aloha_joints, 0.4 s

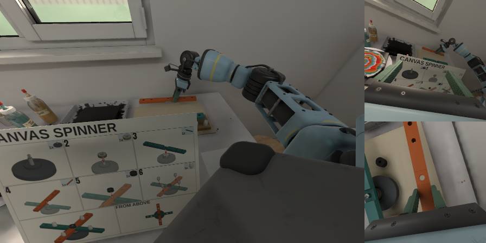R joints 118 55 -80 65 -81 78 -42, 649 -425 73, 23 28 -93, 78 -63 0, 31. L joints 102 43 -20 136 82 -83 -136, 432 126 351, 57 -72 -39, -71 -68 21, 110. Torso joints 324. Base. Head -43 43. Camera 201 -57 431, 53 -51 -68, -69 -73 0
[1.776, 0.744, -0.347, 2.381, 1.431, -1.455, -2.378, 1.00, 2.061, 0.958, -1.400, 1.136, -1.408, 1.365, -0.738, 0.28, 0.324, 0.000, 0.000, 0.000, -0.759, 0.744]

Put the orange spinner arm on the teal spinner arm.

[1.777, 0.744, -0.347, 2.381, 1.431, -1.455, -2.377, 1.00, 2.081, 1.070, -1.420, 1.467, -1.532, 1.295, -0.201, 0.00, 0.325, 0.000, 0.000, 0.000, -0.758, 0.744]
